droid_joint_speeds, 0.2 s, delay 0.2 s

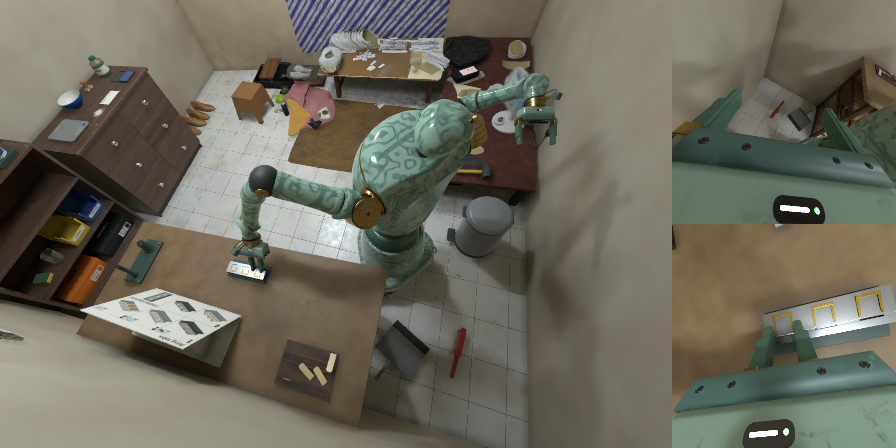R joints 55 144 -144 101 46 43 -140, -95 -642 52, 37 -40 -84, -78 -62 -5, 27. L joints -41 33 90 125 -83 106 -75, 250 450 221, 69 -58 -44, -59 -80 14, 110. Torso joints 230. Base. Camera 513 -500 1141, -45 18 -87, 59 79 -14

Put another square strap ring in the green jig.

[-0.01, 0.00, -0.01, 0.01, 0.02, 0.02, -0.03, 0.80, 0.00, 0.00, 0.00, -0.01, 0.00, 0.01, -0.02, 0.00, 0.001, 0.000, 0.000, 0.00]
